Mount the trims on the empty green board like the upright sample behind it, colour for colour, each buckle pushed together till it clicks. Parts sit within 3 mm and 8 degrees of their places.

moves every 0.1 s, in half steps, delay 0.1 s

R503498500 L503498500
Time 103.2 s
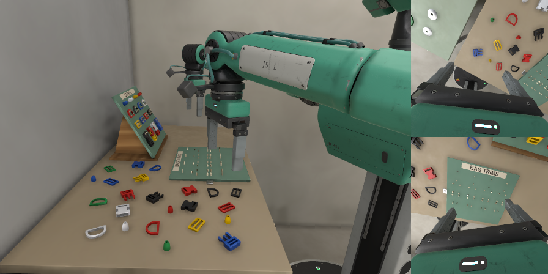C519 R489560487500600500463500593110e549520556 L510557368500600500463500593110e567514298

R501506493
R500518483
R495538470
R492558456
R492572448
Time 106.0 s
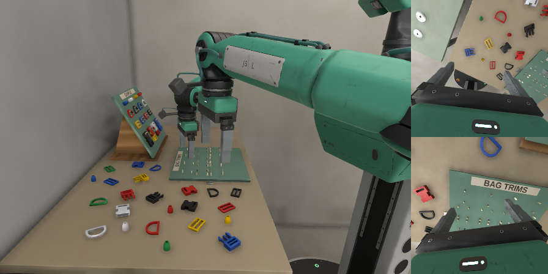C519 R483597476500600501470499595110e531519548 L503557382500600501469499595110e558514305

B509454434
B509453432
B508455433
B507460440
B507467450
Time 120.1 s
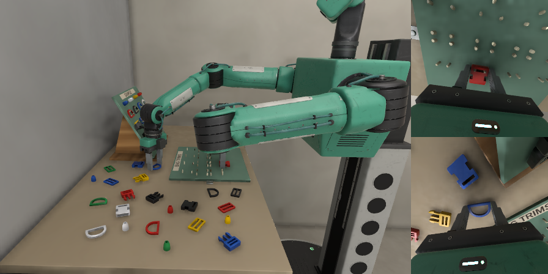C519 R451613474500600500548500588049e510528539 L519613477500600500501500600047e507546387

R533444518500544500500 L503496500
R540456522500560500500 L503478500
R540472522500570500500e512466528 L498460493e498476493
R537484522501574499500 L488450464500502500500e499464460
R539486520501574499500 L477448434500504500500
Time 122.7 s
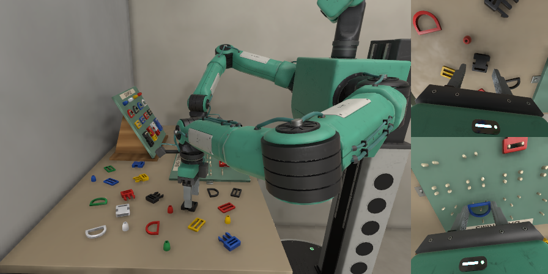C519 R493608498500600501499501400049e526507572 L491608406500600500527500596059e533537325

hold
R501498501 L501498501
L503498503
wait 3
R503506500 L503510500
R503512500 L503522500
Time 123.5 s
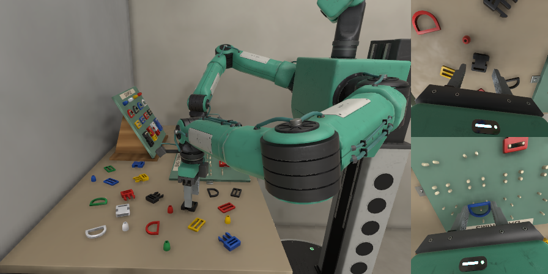C519 R493608498500600501499501400049e526507572 L491609406500600500527500596059e533537325

R501516499 L503528500
R501516499 L501522499
R503516500 L503514500
R503512500499502501500 L501508501
hold
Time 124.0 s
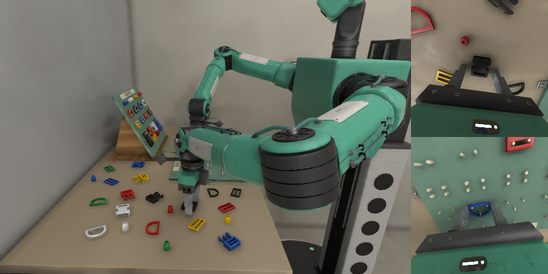C519 R493612498500600501499501400049e525510571 L492615406500600500527500596059e533540326

hold
R501500501 L503498500500500500460
L501498499500500500460
L501498499500500500460
L501498501500500500463
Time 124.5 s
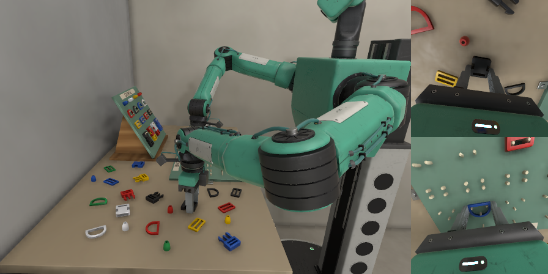C519 R493613498500600500498500400049e525510572 L492615406500600500527500596037e533541326

hold
hold
hold
R501500501500500500510 L501478501
R501500501500500500508 L504458504500502500500e496476502
L513444521499520501500
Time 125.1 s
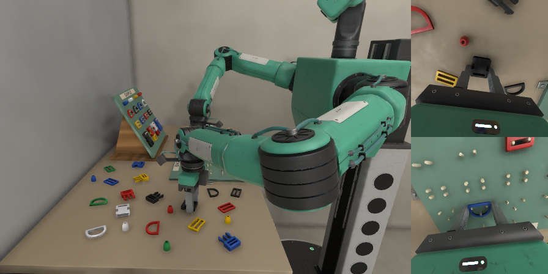C519 R493613498500600500498500400059e525510572 L492614406501600500527500596037e533540326

R503494500 L522444538500542500500
R501478499 L524458545500560500500
R496460493500498500500 L524474542500568500500
R474448472500492500500 L524484542500572500500
R449446449500484500500 L522488540500572500500e478492526
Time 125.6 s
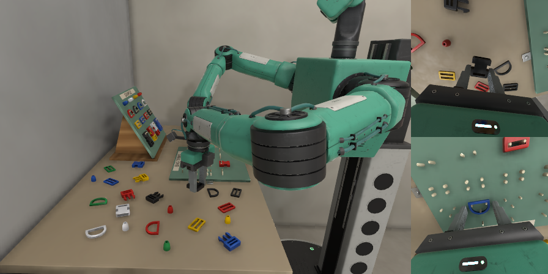C519 R493609498500600500498500400057e526508572 L496602415500600500563500578037e529534330

R433460431500476500500 L524492542500574500500e475490532
R426478424500470500503 L524494542500574500500e477494530
R425490423499468501500 L524496542500572500500e477496533
R425494423499468501500 L522496543500572500500
R426498424499468501500 L525498543500572500500
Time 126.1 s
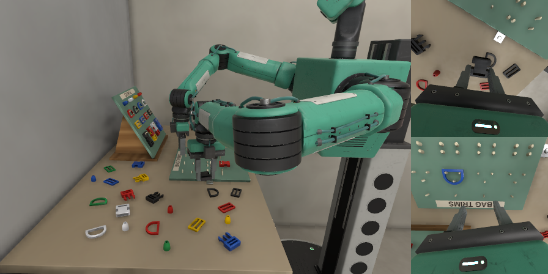C519 R475600480501600500521500402060e517509555 L502600426500600500598500521037e523532337

R423500421499466501500 L525498543500574500500
R425504423500466503500 L525498543500572500500
R425510425500468503500 L524498545500572500500e478496537
R430518431500472503500 L524500545500572500500e478494540
R441526441500478503500e490550400 L524500545500574500500e478498540
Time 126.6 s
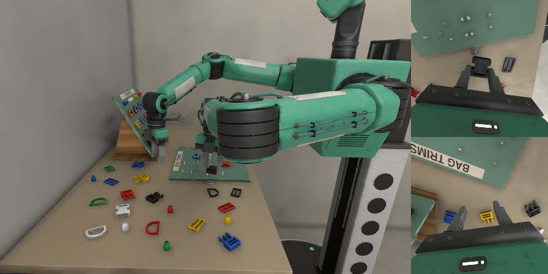C519 R454601460501600500549500413060e509518530 L508600438500600500589500455037e517532347

R462530461499488501500e495542427 L524502542500574500500e481502540
R481526482499494501500 L524502542500572500500e483502541
R494518497500498503500 L525504543500572500500e483500541
L524504545500572500500
L524508545500566500500
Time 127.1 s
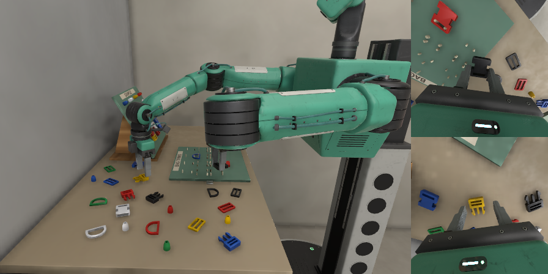C519 R445608450501600500559500419060e508527514 L514601449500600500540500409037e512531359

L524514545500558500500
L521520533500538500500
L513520521500516500500
L507514510501504501500
hold
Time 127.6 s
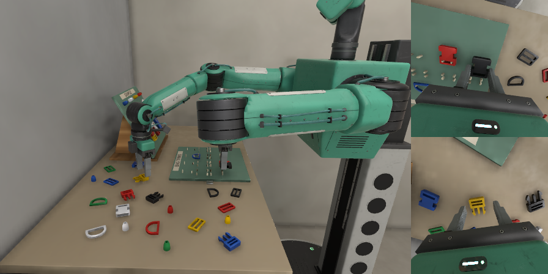C519 R445608450500600500559500419060e508527515 L519605458500600500499500400037e508534369

L503498500500500500500
hold
R501500501 L501500501
R500510508 L501506499
R500520514500502500500 L503512497
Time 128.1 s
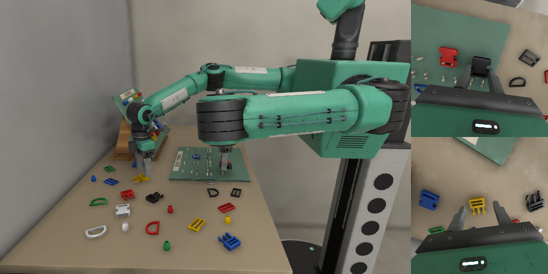C519 R445608450500600500559500419060e508527515 L519606459500600500498500400037e508534369

R500524511 L503518500
R503524503 L501520501
R503518500 L501520501
R503510500 L503516500
L503510500
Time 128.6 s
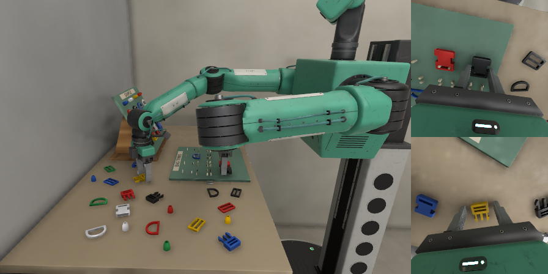C519 R445614452500600500558500418060e508531515 L519611459500600500498500400037e508537369

hold
hold
R503498500500500500460
R501498501500500500460
R501498501500500500460
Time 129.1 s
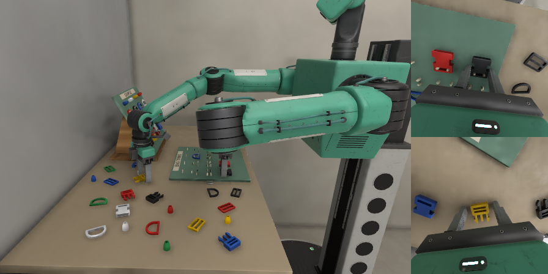C519 R444615452500600500558500418048e508531515 L519612459500600500498500400037e509538369

R501496501500500500490
R503498500500500500490
R503498500500500500490
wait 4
L500500500500500500510
L500500500500500500508
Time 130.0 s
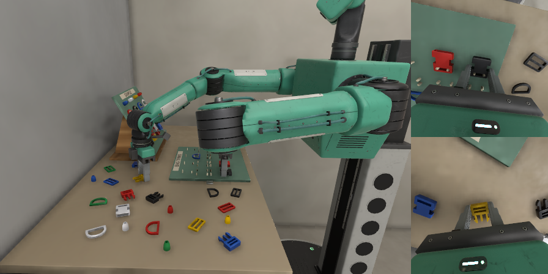C519 R444615452500600500558500419037e508531515 L519612459500600500498500400037e509538369

hold
hold
R503486503 L503486500
R503468503 L503466497
R517448511 L495450476
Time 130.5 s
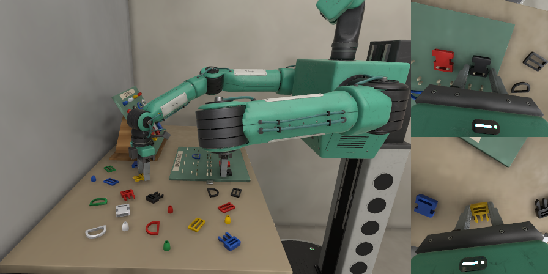C519 R444612452500600500558500418037e508530515 L519609458500600500498500400045e509537369

R543436524500504500500 L486444442500498500500
R565440542500510500500 L477454414500496500526
R582460553500516500500 L472472399
R591480559499520499500 L469486393500496500500e551484397
R595492560500522497500 L465494392
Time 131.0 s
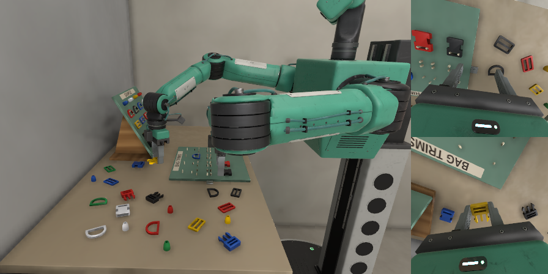C519 R459601462499600500551501414037e509517532 L513600439500600501500501400071e515531351

R596496558500524497500 L459498395499496499500
R599500553500524497500e526470566 L451500398499496499500
R602500547501522499500 L442498404499496501500
R604500538501522499500 L437498410499496501500
R608500531500522500500 L429498415500496500500e534498464
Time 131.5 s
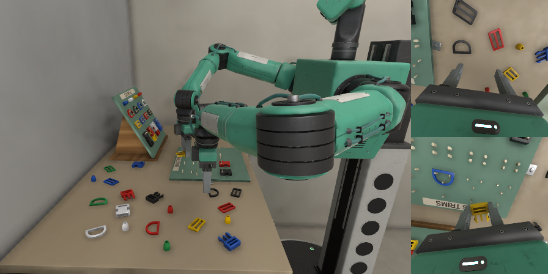C519 R485600475499600500532500405037e516507552 L500600411500600500504500400071e530530327

R610500524500522497500 L422500420500496500500e523496475
R611500514500522497500 L416500426499496501500e512498490
R612500507501522499500 L413504429499496501500e501502499
R612504504501522499500 L418512436499496501500e493512504
R609502499500522500500 L424518444e488512510
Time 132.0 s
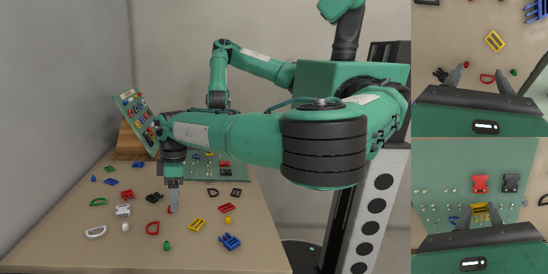C519 R513600479500600500512500401037e522502560 L478601391501600501508500400071e537530321

R605514500500520500500 L444532458499498501500e485514513
R593524501499514499500 L467532477
R571528501500510497500 L487522493
R541530500 L500512500
R518522501
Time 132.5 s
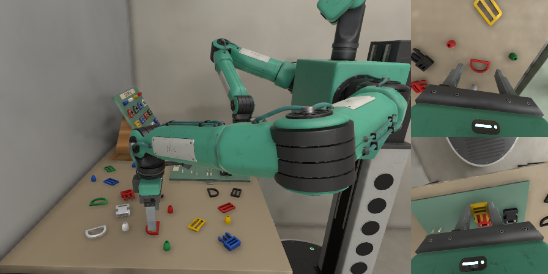C519 R536605479500600500498500400037e520502557 L467608383500600500509500400071e535532323

R507510501
hold
R501500501
hold
R501506499 L501504501
R503516497e493510487 L503516500500498500500
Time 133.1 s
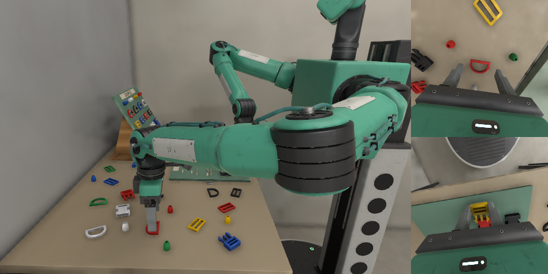C519 R538608479500600500498500400037e519504555 L468609383500600500509500400071e535533323

R503522497e491514486 L506526500
R501520499499502501500 L504526501
R497512500 L503518503
R493504502 L501510501
R484502502 L501504501500500500460
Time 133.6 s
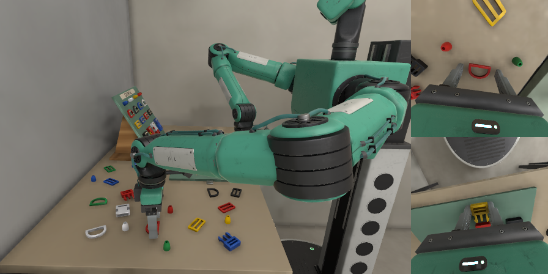C519 R537612478500600500497500400038e517507553 L468614383500600500510500400071e534535323

R475502501 L501500501500500500460
R469502501 L501498501500500500460
R468502502 L501498501500500500460
R469502504 L501498501500500500490
R472502504e501498501 L501498501499500501490
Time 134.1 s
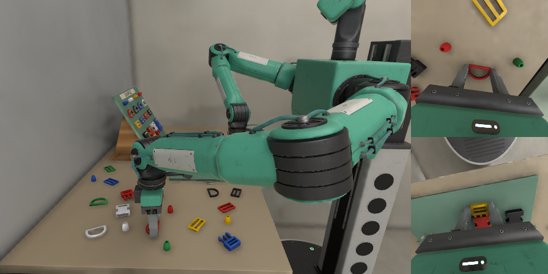C519 R531612478500600500497500400038e518507555 L468615382500600500510500400049e534536323

R470502502 L501498501499500501490
R470502502 L499500501500500500500
R482502502
R499502501
R507502501
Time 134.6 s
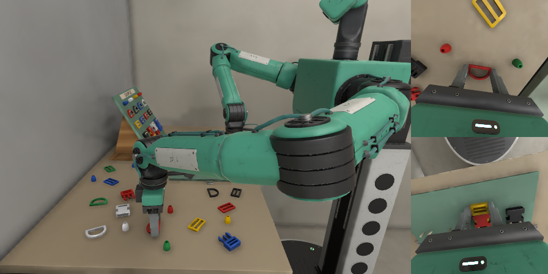C519 R530612478503600500498500400038e518507555 L468615382500600500510500400049e534535323

hold
hold
hold
hold
R504502501500500500510
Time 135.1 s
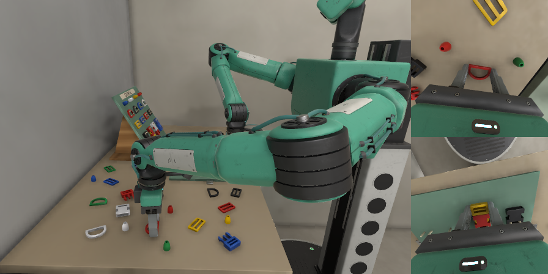C519 R530612478500600500497500400037e517507555 L468615382500600500510500401049e534535323

R504502501500500500508
hold
hold
R503494500
R501478501
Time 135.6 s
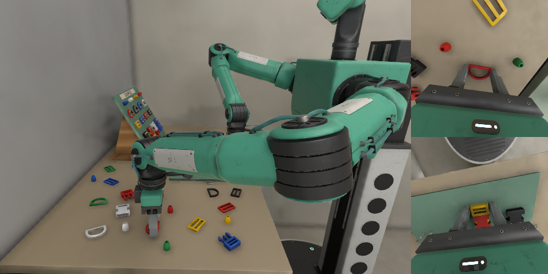C519 R531613478500600500497500400045e517507555 L468615382500600500510500401049e534535323

R493460499500498500500
R464448491500492500500
R434448482503484500500e508468494
R413462475504468498500e498482479
R403478471506454500520 L501494501
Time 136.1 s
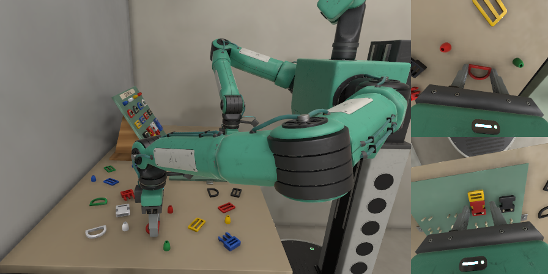C519 R523603476500600501503501400045e520501555 L468615383500600500510500401049e534535323

R396488473506448500500 L501476501
R396496476507448498500 L504456510
R396498481506448497500 L514440535
R396498487506446497500 L523436566500502500500
R395498494506446497500e482526461 L531450590500504500500e468478533
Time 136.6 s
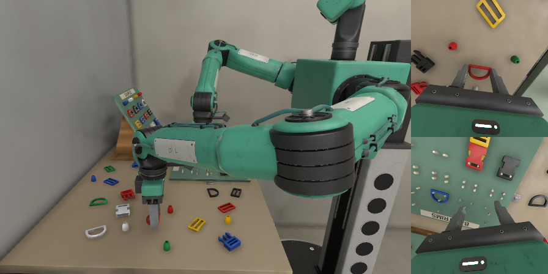C519 R495600469501600507547506412065e515505547 L469607385500600500510500401049e534533323

R393498503506446497500e483526459 L535472602499506499500e460484545
R393500511507446496500 L538486608e456494552
R394500518507448496500 L539494609501504499500e456502555
R396498525507448496500 L538496608501506499500e456504560
R396500531507446496500 L538498608500506500500e455502568
